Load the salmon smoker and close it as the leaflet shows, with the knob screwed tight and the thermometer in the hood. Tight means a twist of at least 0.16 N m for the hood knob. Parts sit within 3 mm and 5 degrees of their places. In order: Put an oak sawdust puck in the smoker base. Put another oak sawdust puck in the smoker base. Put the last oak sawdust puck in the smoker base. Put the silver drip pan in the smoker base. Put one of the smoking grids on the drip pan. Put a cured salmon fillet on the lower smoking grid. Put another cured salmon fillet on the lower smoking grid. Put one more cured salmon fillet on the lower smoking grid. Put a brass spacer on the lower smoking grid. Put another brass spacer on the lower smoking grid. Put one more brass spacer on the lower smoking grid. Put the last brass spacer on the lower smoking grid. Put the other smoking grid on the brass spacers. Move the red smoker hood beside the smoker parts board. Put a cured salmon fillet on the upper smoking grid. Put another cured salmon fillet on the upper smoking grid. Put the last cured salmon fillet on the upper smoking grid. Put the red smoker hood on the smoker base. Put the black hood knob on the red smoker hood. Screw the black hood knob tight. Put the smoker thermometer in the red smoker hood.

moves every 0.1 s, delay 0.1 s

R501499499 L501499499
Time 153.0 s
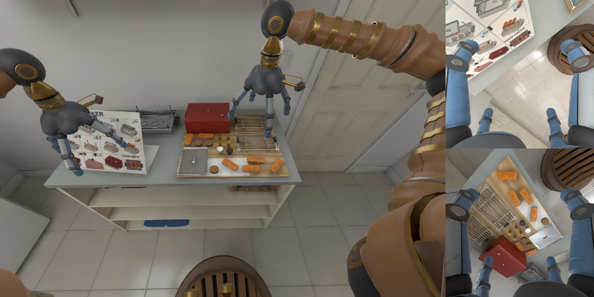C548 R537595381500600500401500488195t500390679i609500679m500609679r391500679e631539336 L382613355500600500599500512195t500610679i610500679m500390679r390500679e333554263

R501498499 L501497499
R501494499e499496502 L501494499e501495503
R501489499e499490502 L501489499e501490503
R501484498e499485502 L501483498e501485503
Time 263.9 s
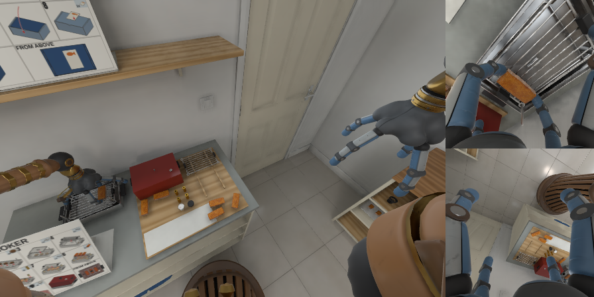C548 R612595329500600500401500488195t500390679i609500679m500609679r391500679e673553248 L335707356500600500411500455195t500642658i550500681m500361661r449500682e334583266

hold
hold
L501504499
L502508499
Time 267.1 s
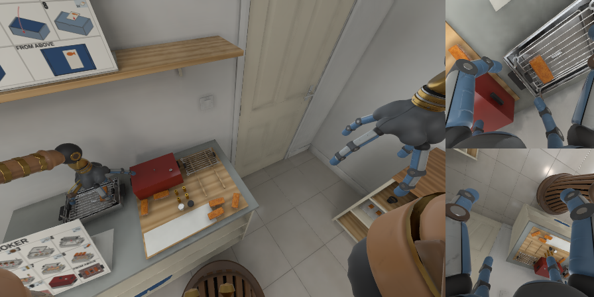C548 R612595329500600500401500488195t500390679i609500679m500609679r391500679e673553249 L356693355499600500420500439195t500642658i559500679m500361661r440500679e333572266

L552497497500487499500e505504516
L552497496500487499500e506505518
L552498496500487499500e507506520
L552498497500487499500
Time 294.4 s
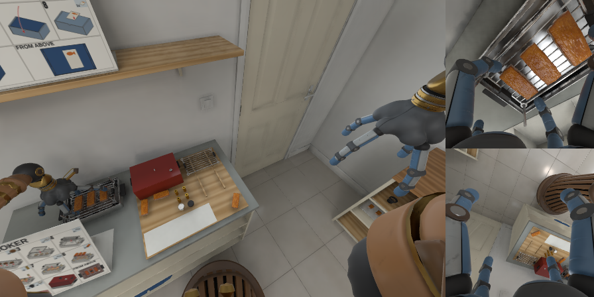C548 R612595329500600500401500488195t500390679i609500679m500609679r391500679e673553249 L310706343499600500588500547195t500642658i560500679m500361661r440500679e336604247

hold
hold
hold
hold
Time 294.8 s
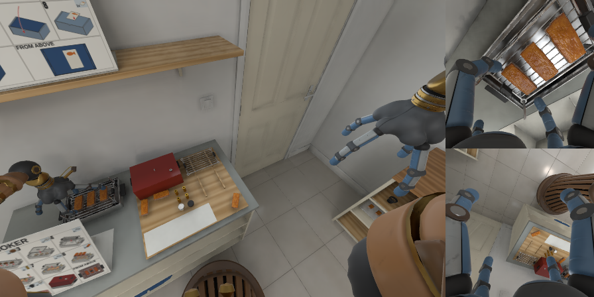C548 R612595329500600500401500488195t500390679i609500679m500609679r391500679e673553249 L310705343500600500588500547195t500642658i560500679m500361661r440500679e336603247

L501487499t500476517i497500500m500530517r503500500
L503475499t500460521i491500500m500538518r509500500
L515472500500503500500t500460518i487500500m500538515r512500500
L531476501500506499500i487500500m500523506r512500500e496488496
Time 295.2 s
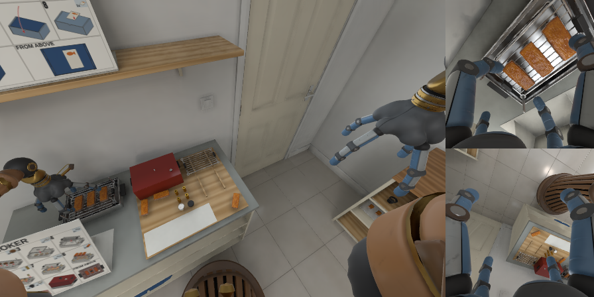C548 R612595329500600500401500488195t500390679i609500679m500609679r391500679e673553249 L313697343499600500589500545192t500606678i553500679m500394678r447500679e335600244

L544486502499507499500t500486501i487500500m500515501r513500500e498492498
L551494502499508500500t500487500i487500500m500512500r513500500e500499501
L554499503500509500500t500485500i487500500m500511500r513500500e501503503
L553499503500510499500t500484500i487500500m500512500r513500500e501503505
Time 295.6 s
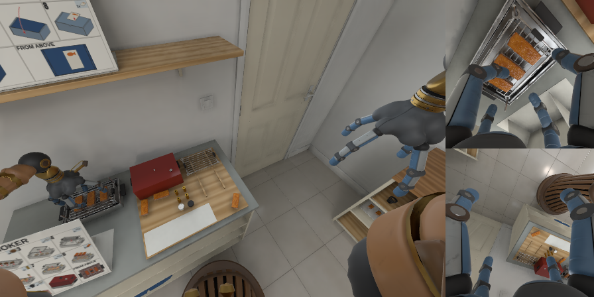C548 R612595329500600500401500488195t500390679i609500679m500609679r391500679e673553249 L331694344499600500594501535160t500590679i540500679m500410679r460500679e334598243

L553498503500510499500t500483499i487500499m500512500r513500499e501503509
L553498502500509499500t500486499i493500499m500512500r506500499e501502510
L553499502500509499500t500489500i494500500m500512500r506500500e502504514
L553499503499509499500t500488500i497500500m500512500r503500500e503505517
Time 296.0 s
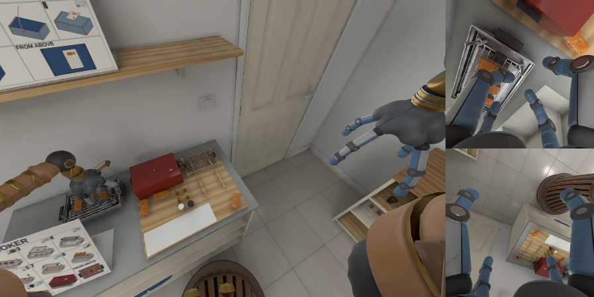C548 R612595329500600500401500488195t500390679i609500679m500609679r391500679e673553249 L355693346499600500598501521126t500570678i527500679m500424679r472500679e334599245

L553499503499509499500t500488500i498500500m500512500e504506520
L553498503500509499500t500488500m500512500e504505521
L553499502500509499500t500488500m500512500e505506523
L553499502500509500500t500488500m500512500e507507526
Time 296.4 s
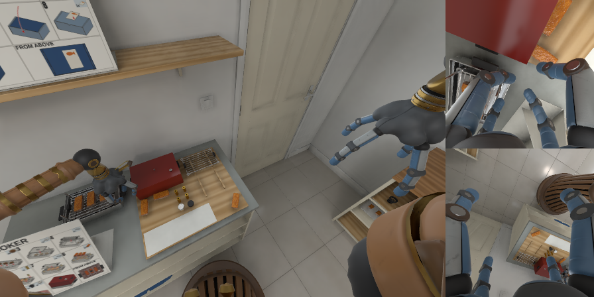C548 R612595329500600500401500488195t500390679i609500679m500609679r391500679e672553249 L378692348500600500600500507098t500556679i525500679m500438679r475500679e336601253

L553499503500510500500t500488500m500512500e508506529
L553499502500510499500t500488500m500512500e510507531
L553498502500509499500t500488500m500512500e512508532
L553498503500509499500t500488500m500512500e514508535
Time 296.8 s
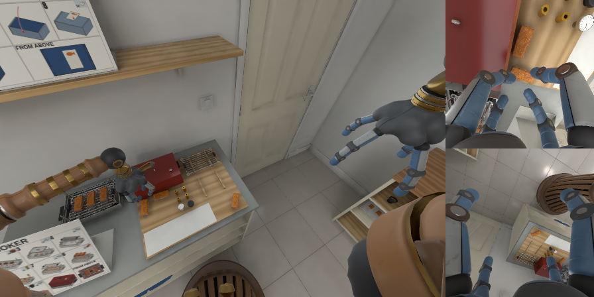C548 R612595329500600500401500488195t500390679i609500679m500609679r391500679e672553248 L402692349500600500600500492069t500541679i525500679m500452679r475500679e339604266

L553499503500509499500t500488500m500512500e516509536
L552499502500509500500t500490500m500513500e519509537
L552499502500509500500t500495500m500513500e521508538
L550502502500509499500t500498499i497500499m500503499r503500499e523509536
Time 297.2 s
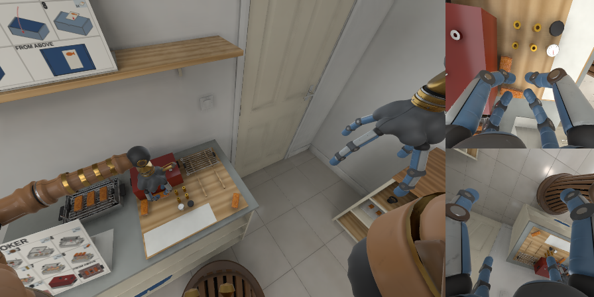C548 R612595329500600500401500488195t500390679i609500679m500609679r391500679e672553248 L429692351499600500597501476038t500526679i525500679m500468679r475500679e349608286

L539516501500507499500t500493497i490500495m500508495r511500495e521514526
L524529500500505500500t500499500i501500500m500505500r500499500e518518515
L510530499t500498499i497500498m500506498r503500498e512517505
L502523499t500496498i493500497m500510497r506500497e505511499
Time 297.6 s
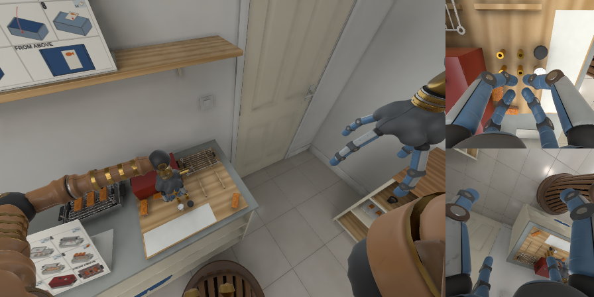C548 R612595329500600500401500488195t500390679i609500679m500609679r391500679e672553248 L441701351499600499595500469029t500523678i521500677m500474678r480500677e355613294

L499512499501500499500t500501501i503500502m500500501r496500502
hold
L499500499m500496503
hold
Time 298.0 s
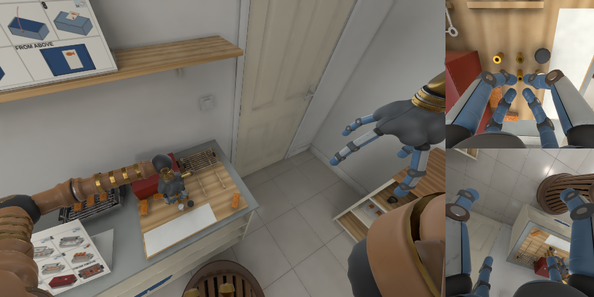C548 R612595329500600500401500488195t500390679i609500679m500609679r391500679e672553248 L441705351500600500595500469028t500524679i523500679m500476678r476500679e357616293

hold
L499499499i501500500
L498499499
L497499499
hold
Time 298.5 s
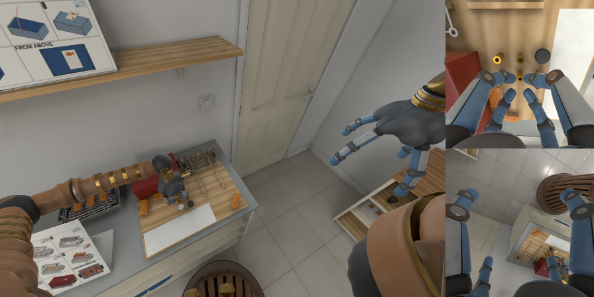C548 R612595329500600500401500488195t500390679i609500679m500609679r391500679e672553248 L441705351500600500595500469029t500524679i524500679m500476679r475500679e357616293

hold
hold
L500508498
L500516497
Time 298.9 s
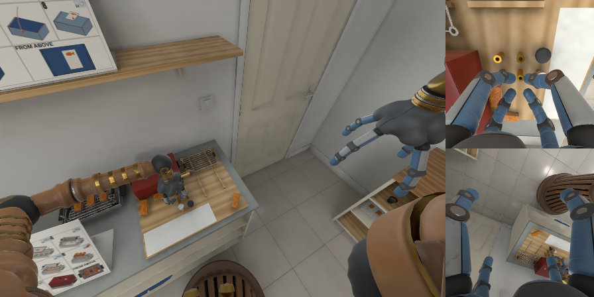C548 R612595329500600500401500488195t500390679i609500679m500609679r391500679e672553248 L441706351500600500595500469029t500524679i525500679m500476679r475500679e356616293

L500519498
L499519498e504508499
L499516498e503506499
L499511499e503504500
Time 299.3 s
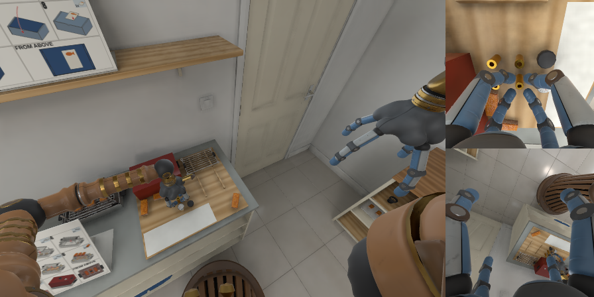C548 R612595329500600500401500488195t500390679i609500679m500609679r391500679e672553248 L441714351500600499595500469029t500524679i525500679m500476679r475500679e358620292

L499506499
hold
hold
hold
Lt500495500i495500500m500504500r505500500
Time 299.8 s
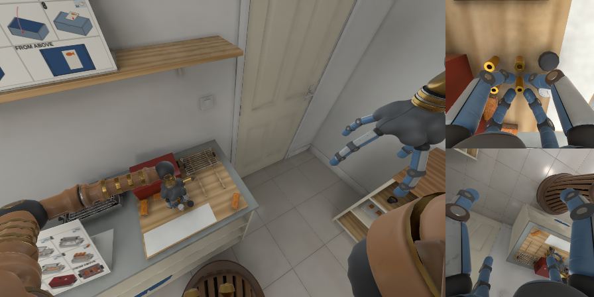C548 R612595329500600500401500488195t500390679i609500679m500609679r391500679e672553248 L441717351500600500595500469029t500524679i525500679m500476679r475500679e359621292

hold
Lt500495500i494500500m500505500r506500500
Lt500495500i494500500m500505500r506500500
Lt500495500i494500500m500505500r506500500
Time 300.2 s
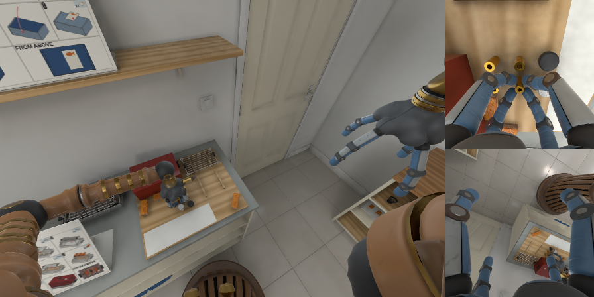C548 R612595329500600500401500488195t500390679i609500679m500609679r391500679e672553248 L441717351500600500595500469020t500519679i520500679m500480679r480500679e359621292

Lt500495500i494500500m500505500r506500500
Lt500499500i498500499m500501500r502500499
Lt500495497i491500495m500507496r509500495
Lt500490493i485500490m500514491r515500490
Lt500487492i480500488m500518489r520500488
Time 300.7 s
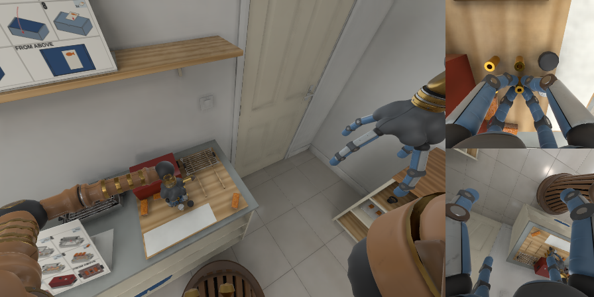C548 R612595329500600500401500488195t500390679i609500679m500609679r391500679e672553248 L441717351500600500595500469015t500516680i517500680m500482679r483500680e359621292

L500493499r519500489
L500481499i482500489
L496468500500499500500e492485502
L491457501e488479502
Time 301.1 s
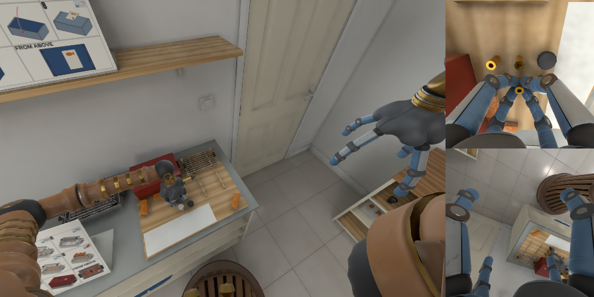C548 R612595329500600500401500488195t500390679i609500679m500609679r391500679e672553248 L441713351500600500595500469012t500515678i516500679m500483678r484500679e358620292

L483455503500498500500e485476498
L472459506500497500500e483476492
L461469509500496500500e482478486
L454481511499496500500e482482482
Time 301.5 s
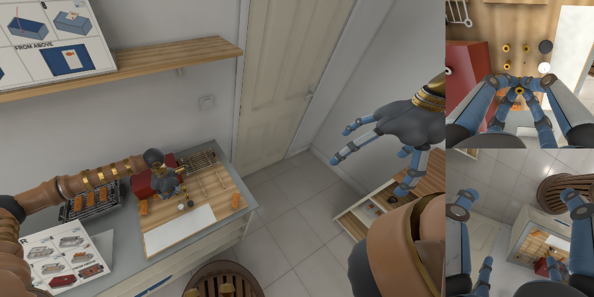C548 R612595329500600500401500488195t500390679i609500679m500609679r391500679e672553248 L434694353500600500596500472012t500515678i515499678m499483678r484501679e351610290

L449489511499495500500e484486480
L448493512500495500500t500489494i483503490m503516490r518497489e486488480
L448496512500495500500e488489482
L448496512500495500500e490490484
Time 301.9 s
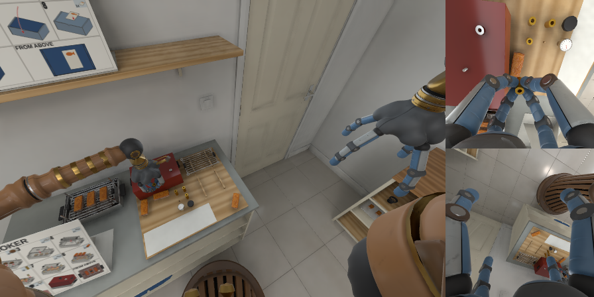C548 R612595329500600500401500488195t500390679i609500679m500609679r391500679e672553248 L413689358500600500598500479011t500515678i515499678m499484678r484501679e344603281

L448496512500495501500e492492487
L449496512501495501500e493492489
L449496511501495500500e494492490
L448495512500495501500e496493493
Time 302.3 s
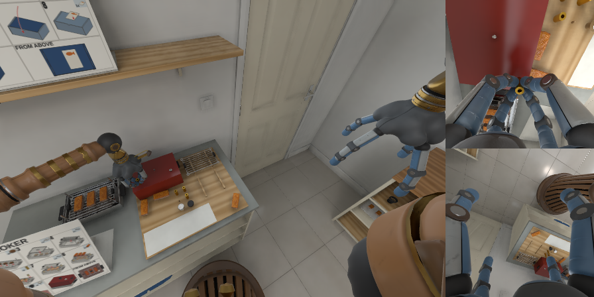C548 R612595329500600500401500488195t500390679i609500679m500609679r391500679e672553248 L390687364500600500599500486011t500515678i515499678m499484678r484501679e340599274

L448496512500495501500e497494496
L449496512500495501500i483503490m503516491r518496489e498495499
L449495512501495500500e498493500
L449496511501495500500e499493503
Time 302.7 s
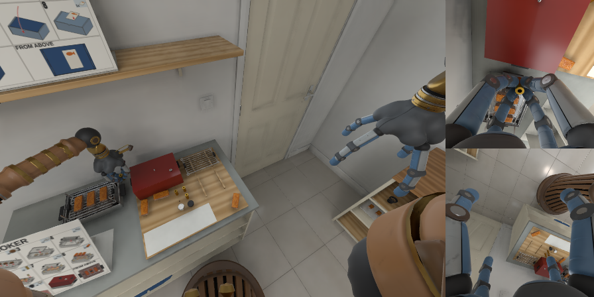C548 R612595329500600500401500488195t500390679i609500679m500609679r391500679e673553248 L364685371500600499600500495011t500515678i515500678m500484678r484501679e338595271

L451499511500495501500e501496505
L454503511500495501500e504502509
L465509508501496501500e504504509
L482516503
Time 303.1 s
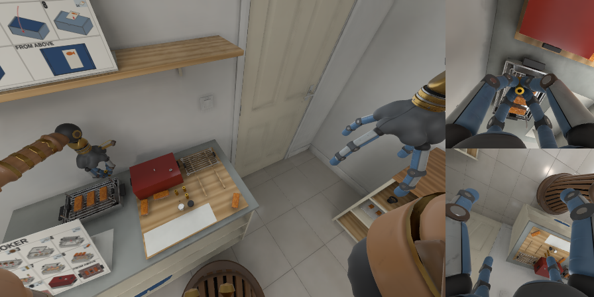C548 R612595329500600500401500488195t500390679i609500679m500609679r391500679e673553248 L344686376501600499600499502012t500515678i516500678m500484678r484500679e339595273

L495515500
L500507499
L501500499500500501500i483504491
hold
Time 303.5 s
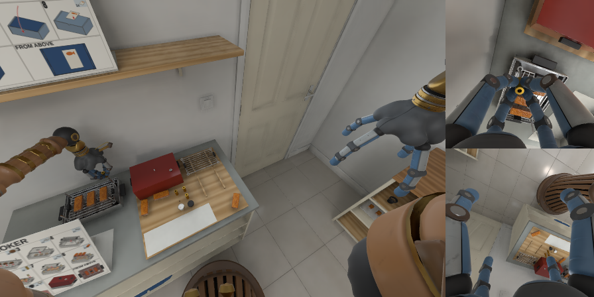C548 R612595329500600500401500488195t500390679i609500679m500609679r391500679e673553248 L339691377500600500600500503012t500515678i516500678m500484678r484500679e340597274

hold
hold
hold
L501500498i482501489m500516491r517497490
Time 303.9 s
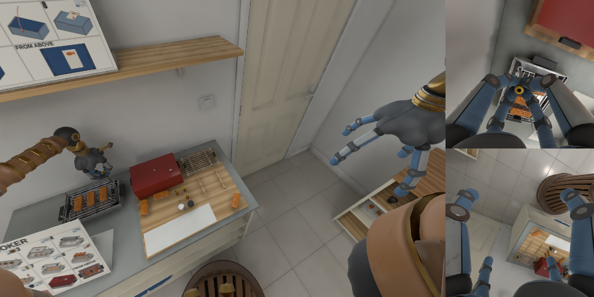C548 R612595329500600500401500488195t500390679i609500679m500609679r391500679e673553248 L339691377500600500600500503012t500515678i516502679m501483678r485499678e340597275

hold
L501499499i481498489m498516491r517499490
hold
hold
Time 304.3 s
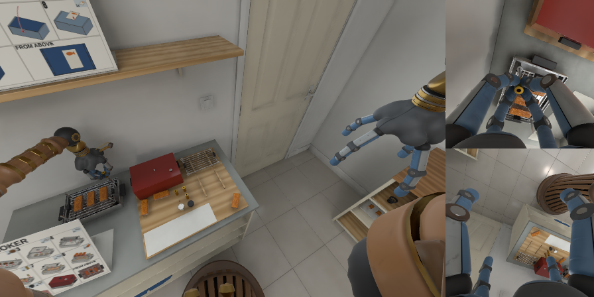C548 R612595329500600500401500488195t500390679i609500679m500609679r391500679e673553248 L340691377500600500600500503012t500515678i516503679m502483678r485498678e340597275

L501501499
L501503498i482497490r517500491
L501505498
L500506499
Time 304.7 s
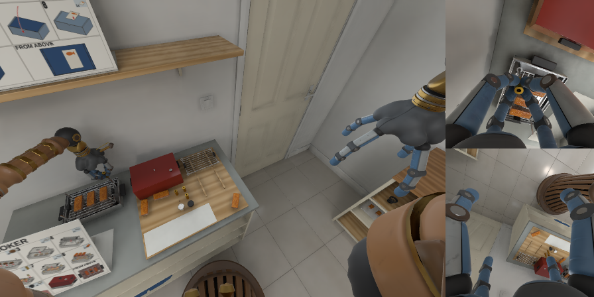C548 R612595329500600500401500488195t500390679i609500679m500609679r391500679e673553248 L340692376500600500600500503012t500515678i516502679m502483678r485499678e340598275

L500507499
L501508499
L501512499
L501516499e504507505
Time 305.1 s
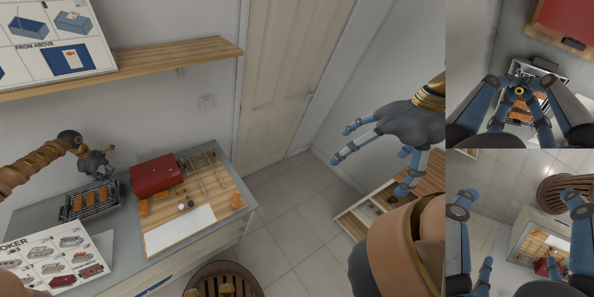C548 R612595329500600500401500488195t500390679i609500679m500609679r391500679e673553248 L340696376500600500600500503012t500515678i516500679m500483678r485500679e341600275

L500519499i482499490r518499489e505508505
L500520499e506510505
L500517499e505509504
L501512499e504507503
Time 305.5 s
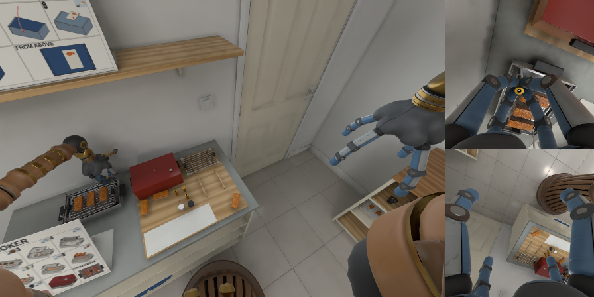C548 R612595329500600500401500488195t500390679i609500679m500609679r391500679e673553248 L340704376500600500600500504011t500514678i515499679m499483678r484501679e343604276

L500505499
L500500499m502517490r518497489
hold
hold
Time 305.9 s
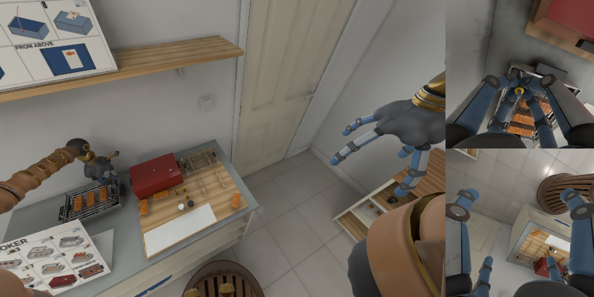C548 R612595329500600500401500488195t500390679i609500679m500609679r391500679e673553248 L340708376500600500600500503011t500514678i515499679m499483678r484501679e344605277

Lt500492495i487500492m502513493r514498492
Lt500497499i495500498m501505498r505499498
Lt500501500i501500500m500499500r499500500
Lt500501500i501500500m500499500r499500500
L500500499t500502499i502500499m500498499r498500499
Lt500502499i502500499m500498499r498500499
Lt500506500i507500500m500494500r494500500
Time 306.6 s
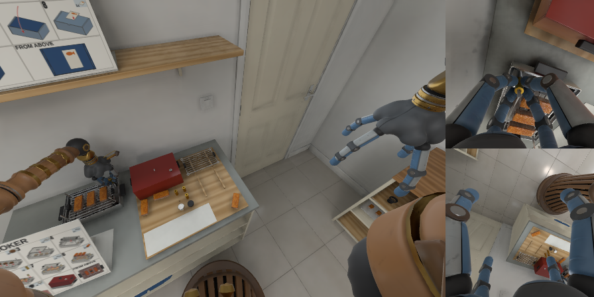C548 R612595329500600500401500488195t500390679i609500679m500609679r391500679e673553248 L340708377500600500600500503015t500516678i517499679m499481679r482501679e344605277

Lt500507501i507500500m501493501r493500500
Lt500506501i506501500m501495501
Lm501499500
hold
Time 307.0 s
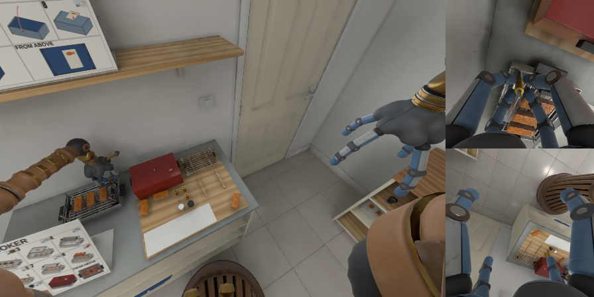C548 R612595329500600500401500488195t500390679i609500679m500609679r391500679e673553248 L340708376500600500600500503028t500523679i524499679m500475679r476501679e344605277

Lt500501500m500501500
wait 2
L500487499
L501473499
L507462498e492481496
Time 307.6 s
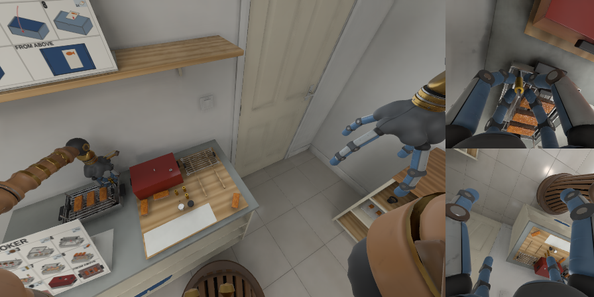C548 R612595329500600500401500488195t500390679i609500679m500609679r391500679e673553248 L340706376500600500600500503029t500525679i525500678m500475679r475501679e343605276

L517459497500501500500e492479497
L533472496500502500500e496488499
L548490496500503499500e501500503
L555499495499503499500e503503506
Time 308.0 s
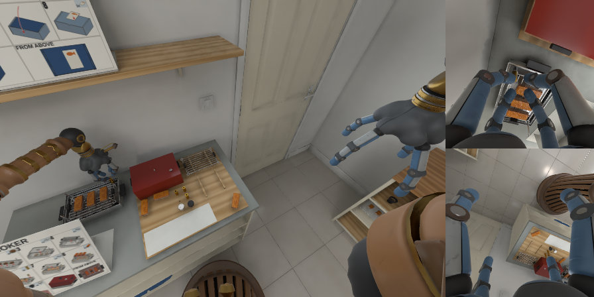C548 R612595329500600500401500488195t500390679i609500679m500609679r391500679e673553248 L348691376499600501600501502029t500525679i525500678m500476679r475501679e340597274

L555500495499503499500e505505510
L555500495500504499500e506506511
L555501494500504499500e507506513
L554500494500503500500e508507515
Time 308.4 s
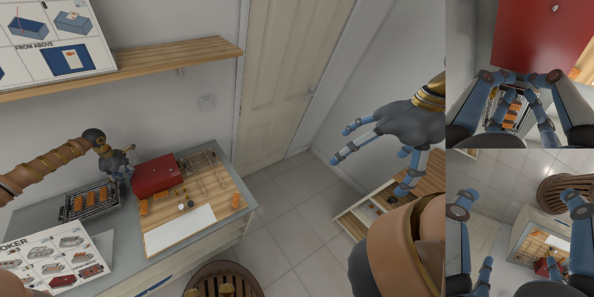C548 R612595329500600500401500488195t500390679i609500679m500609679r391500679e672553248 L375691374500600501600500496029t500525679i525500678m500476679r475501679e342600277

L554500494500503500500e510508518
L554501494499503499500e511506520
L555501495499503499500
L554500495500503499500
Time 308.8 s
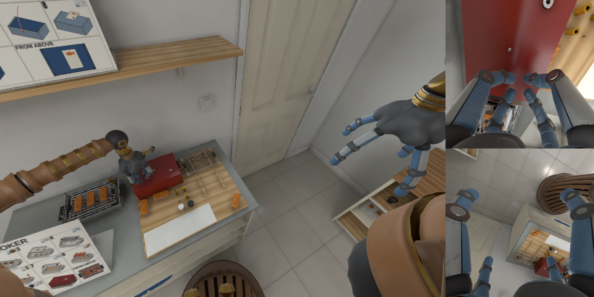C548 R612595329500600500401500488195t500390679i609500679m500609679r391500679e672553248 L397691372500600500600500492029t500525679i525500678m500476679r475501679e345602283

L553500495500503499500e516509523
L554500494500504500500e518506527
L554500494500504500500e520507528
L553500495500503499500e522509527
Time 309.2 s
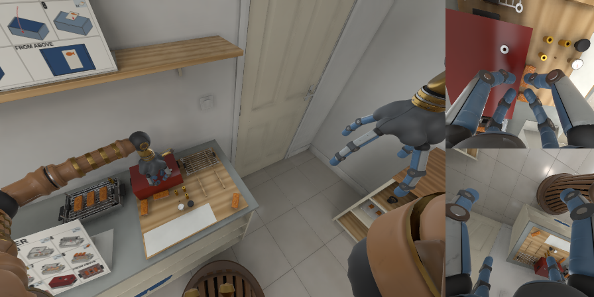C548 R612595329500600500401500488195t500390679i609500679m500609679r391500679e672553248 L424691369499600500599501486029t500525679i525500678m500476679r475501679e354606296

L551503495500503499500e524510526
L541517495e523514520
L527530496500502500500
L512531498
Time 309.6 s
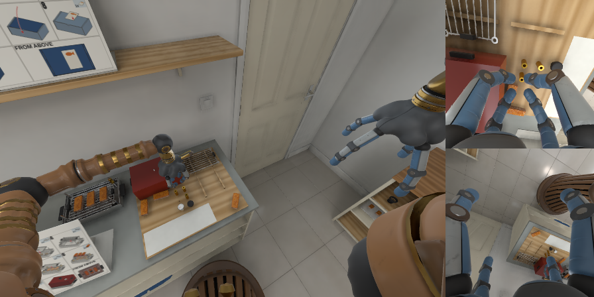C548 R612595329500600500401500488195t500390679i609500679m500609679r391500679e672553248 L443695368500600500599500483029t500525679i525500678m500476679r475501679e361610304

L502524498
L499512498
L499503499
hold
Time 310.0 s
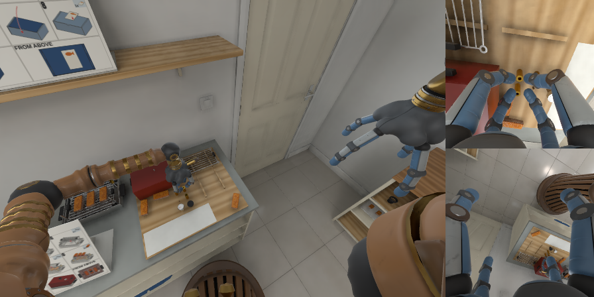C548 R612595329500600500401500488195t500390679i609500679m500609679r391500679e672553248 L446705367500600499598500481029t500525679i525500678m500476679r475501679e365616304

hold
L499507499
L498515498e503505499
L498520498e504507499
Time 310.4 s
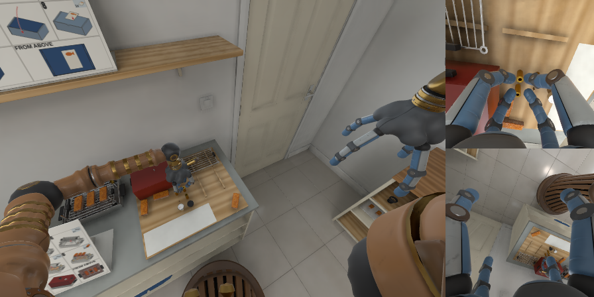C548 R612595329500600500401500488195t500390679i609500679m500609679r391500679e672553248 L446708368500600500598500481029t500525679i525500678m500476679r475501679e366617304

L499519499e505509499
L499516499e504508499
L499510499e503505499
L500505499e502503499
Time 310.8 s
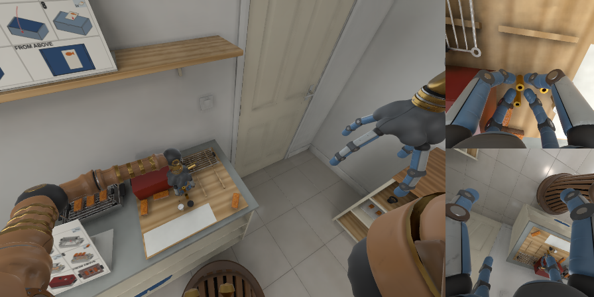C548 R612595329500600500401500488195t500390679i609500679m500609679r391500679e672553248 L446715368500600499598500482029t500525679i525500678m500476679r475501679e367620304

Le501501500
hold
hold
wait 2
L498500499
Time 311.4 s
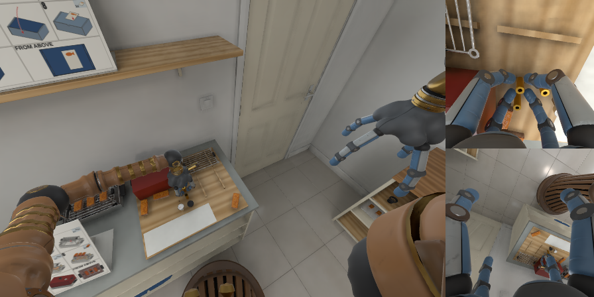C548 R612595329500600500401500488195t500390679i609500679m500609679r391500679e672553248 L446717368500600500598500481029t500525679i525500678m500476679r475501679e368621303

hold
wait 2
Lt500495500i496500500m500505500r505499500
hold
Lt500495500i496500500m500505500
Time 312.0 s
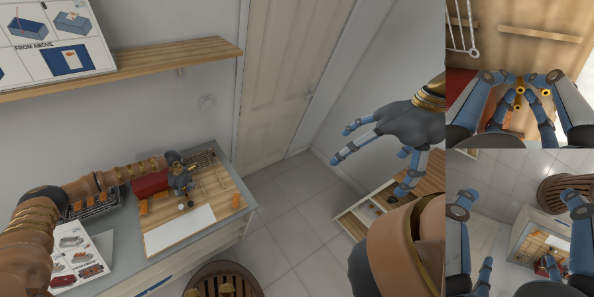C548 R612595329500600500401500488195t500390679i609500679m500609679r391500679e672553248 L446717368500600500598500481028t500524679i525500679m500476679r475500679e368621303

Lt500495500i495500500m500505500r505500500
Lt500495500m500505500r505500500
Lt500495500i495500500m500505500r505500500
Lt500500499i495500500r506500500
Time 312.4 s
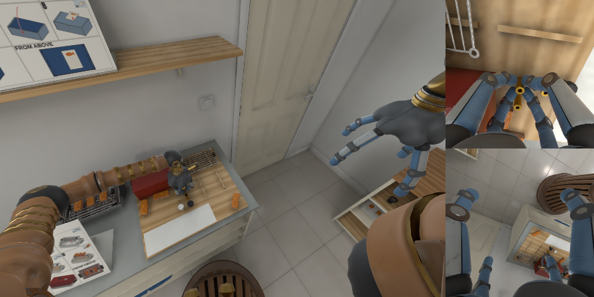C548 R612595329500600500401500488195t500390679i609500679m500609679r391500679e672553248 L446717368500600500598500481016t500518679i519500679m500482679r481500679e368621303

L499499499t500501499i495500500m500501499r500500499
Lt500496498i497500498m500505497r504500497
Lt500491497i491500495m500511494r511500494
Lt500487494i486500491m500517491r517500491
